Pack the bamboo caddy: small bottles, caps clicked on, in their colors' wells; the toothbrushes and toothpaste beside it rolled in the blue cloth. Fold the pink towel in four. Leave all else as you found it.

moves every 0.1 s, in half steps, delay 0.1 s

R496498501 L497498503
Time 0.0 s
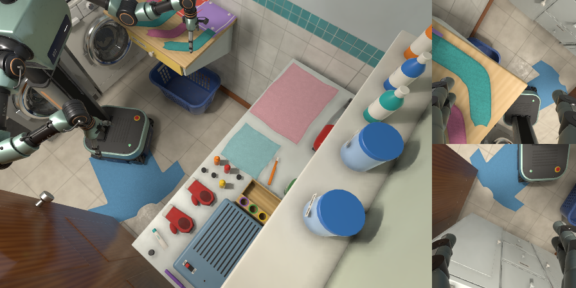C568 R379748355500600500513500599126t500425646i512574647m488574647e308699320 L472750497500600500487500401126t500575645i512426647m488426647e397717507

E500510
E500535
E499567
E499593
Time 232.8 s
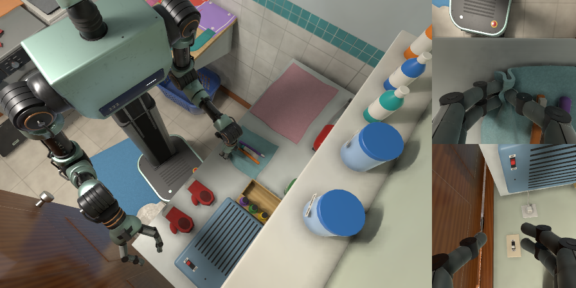C568 R450705243549564441577500564045t500468645i512531646m488530646e372715318 L517789354500600500567500575004t500511643i512490644m488490644e467716413

Lt500493498i500504499m500505499
Lt500492497i500505499m500506498
Lt500488494i500509497m500510496
L500504506t500490495m500509497
L502504507t500484492i500512495m500513495
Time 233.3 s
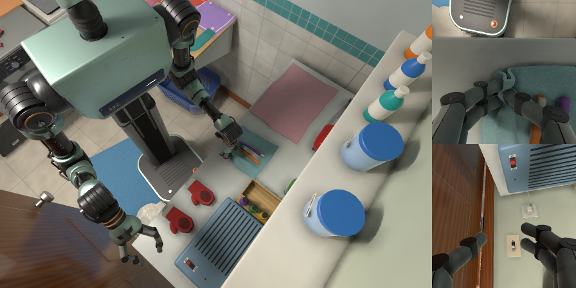C568 R450705242549564441577500564045t500468645i512531646m488530646e372715318 L517789354500600500567500575000t500508643i512491644m488491644e467716414

Lt500482491i500514494m500514494
Lt500482490
L502504507m500515494
Li500515494
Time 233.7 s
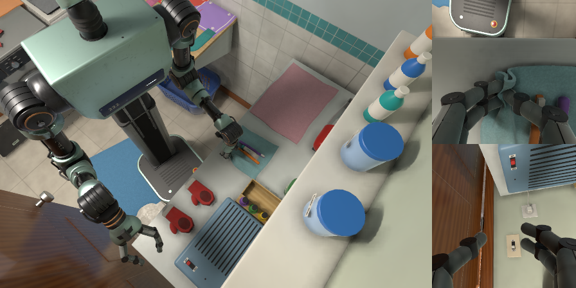C568 R450705242549564441577500564045t500468645i512531646m488530646e372715318 L517789354500600500567500575000t500507643i512491644m488491644e467716414

hold
Lt500482490
Lm500515493
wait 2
L502496507
L504486508
L508476509498498499500
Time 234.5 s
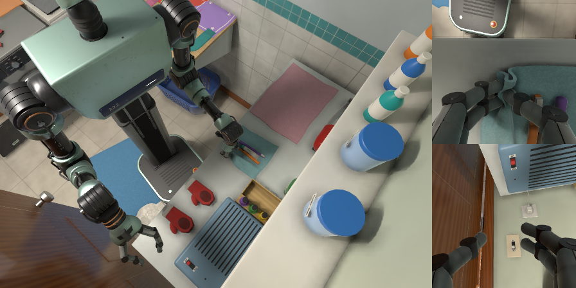C568 R450705242549564441577500564045t500468645i512531646m488530646e372715318 L517788355500600500567500575000t500507643i512492645m488492645e467716415

L509470511
L511472515501494498500
L515476520501490498500
L522480524500488500500
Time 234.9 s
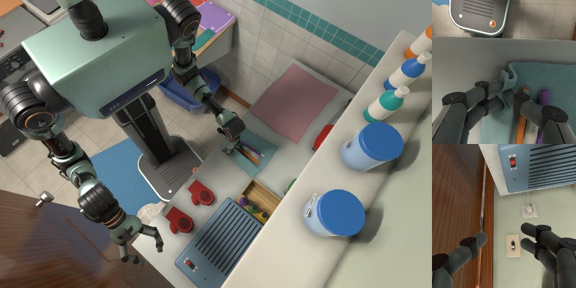C568 R450705243549564441577500564045t500468645i512531646m488530646e372715318 L520783357501600500564499577000t500507643i512492645m488492645e468716417

L525484526500488500500
L525490526500488500500
L525496526500486500500
L523500525500486500500
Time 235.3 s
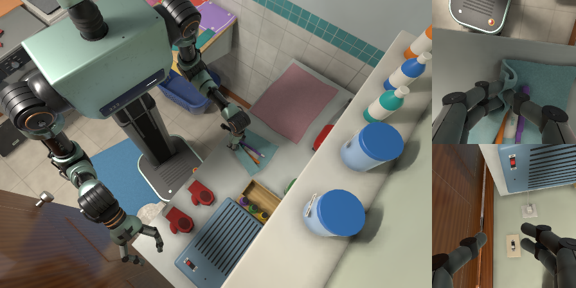C568 R450705243549564441577500564045t500468645i512531646m488530646e372715318 L525780362501600500557499582000t500507643i512492644m488492645e474715424

L523502525500488500500
L520502522500490500500
L519504521500490500500
L514506517500492500500
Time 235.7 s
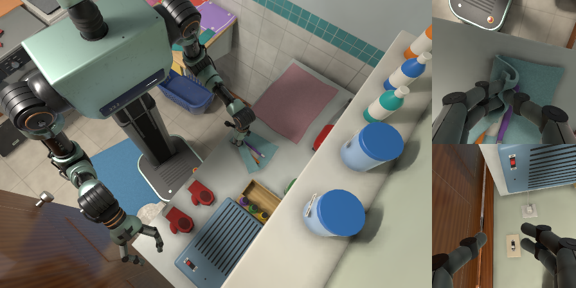C568 R450705243549564441577500564045t500468645i512531646m488530646e372715318 L530781367501600500549499587000t500507643i512492644m488492645e481713429

L511504512500494500500
L505502507
hold
hold
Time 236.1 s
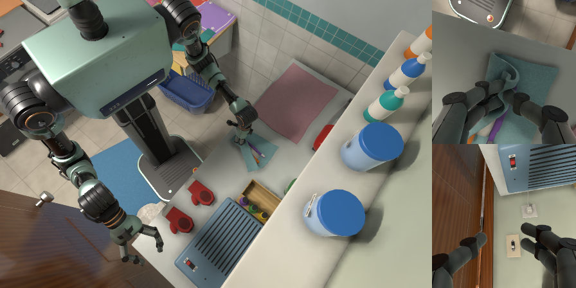C568 R450705243549564441577500564045t500468645i512531646m488530646e372715318 L532782369500600500546500589000t500507643i512492644m488492645e484712431

hold
L497502503
L497504503
L497506503
L497506503
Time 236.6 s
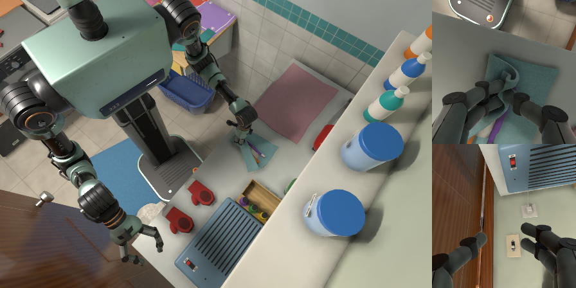C568 R450705243549564441577500564045t500468645i512531646m488530646e372715318 L532783369500600500546499589000t500507643i512492644m488492645e483712431

L497504503
hold
hold
L502498504
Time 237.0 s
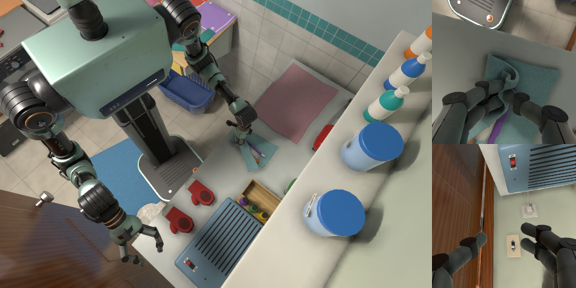C568 R450705243549564441577500564045t500468645i512531646m488530646e372715318 L532784370500600500546499589000t500507643i512492644m488492645e483712431

L505498509t500488494i500509496m500510496
L508498512t500505500i500494500m500495500
L508498512t500509503i500492502m500493502
L505496509t500519503i500483502m500483502
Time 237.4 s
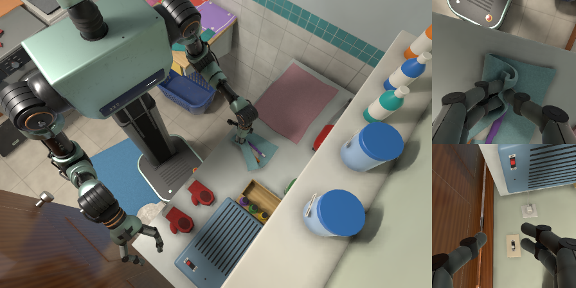C568 R450705243549564441577500564045t500468645i512531646m488530646e372715318 L533783371500600500546499589002t500509643i512490644m488490645e484712432

Lt500519503i500483502m500482502
Lt500512501i500489501m500483501
Lt500504500i500496500m500489500
Lm500493499
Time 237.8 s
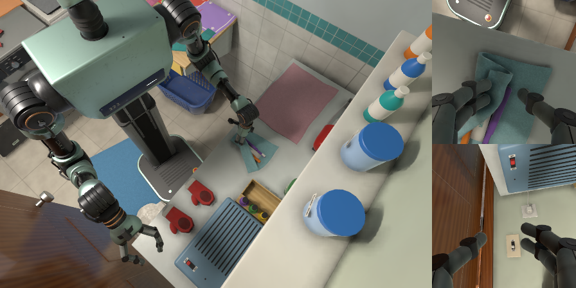C568 R450705243549564441577500564045t500468645i512531646m488530646e372715318 L534783372500600500546499589037t500527646i512475647m488472647e485711434

Lm500497499
L499496502i500499500
L500482500499502502500m500500501
L503466500499504502500t500502499i500497500m500501500
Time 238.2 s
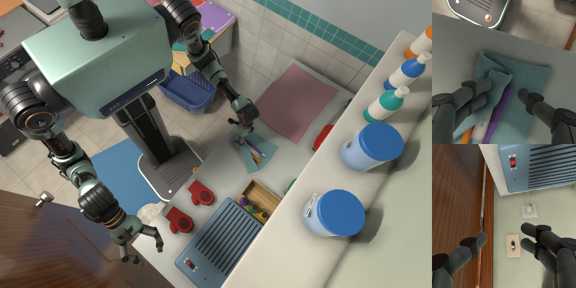C568 R450705243549564441577500564045t500468645i512531646m488530646e372715318 L534783372500600500546500589038t500527646i512475646m488468646e485711434

L505456497498506499500m500503500
L507454495498506499500t500502500m500504500
L509462489498510499500
L511472481497516495500
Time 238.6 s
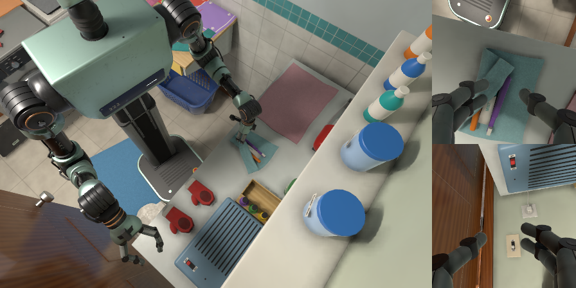C568 R450705243549564441577500564045t500468645i512531646m488530646e372715318 L536774371501600499550500587040t500529645i512472646m488471646e489710436

L510478472495520493500
L511480465496520492500
L510484457496520492500
L513486451495520491500
